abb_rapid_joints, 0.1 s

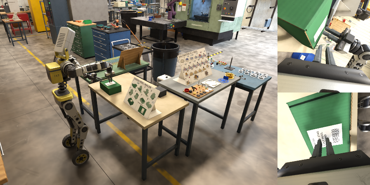R joints 92 8 -114 64 101 -69 -35, 533 -36 116, 4 0 -100, -100 1 -4, 14. L joints 67 45 -115 112 -66 -33 53, 437 19 138, 60 -78 -16, 26 0 97, 13. Torso joints 464. Base. Camera -455 -1937 1120, 52 70 -48, 80 -60 0
T_ROB_R: MoveAbsJ [91.8,7.5,-113.9,63.7,100.8,-68.5,-35.1], vmax, fine, tool0;
T_ROB_R: g_MoveTo 14.1;
T_ROB_L: MoveAbsJ [67.1,45.2,-114.9,112.0,-66.3,-32.6,52.9], vmax, fine, tool0;
T_ROB_L: g_MoveTo 13.3;
Set_torso [464.2];
Set_base [0.0,0.0,0.0];

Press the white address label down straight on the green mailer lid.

T_ROB_R: MoveAbsJ [90.6,8.2,-114.5,66.1,99.1,-66.9,-32.9], vmax, fine, tool0;
T_ROB_L: MoveAbsJ [68.5,51.9,-115.4,118.6,-67.2,-31.3,51.9], vmax, fine, tool0;
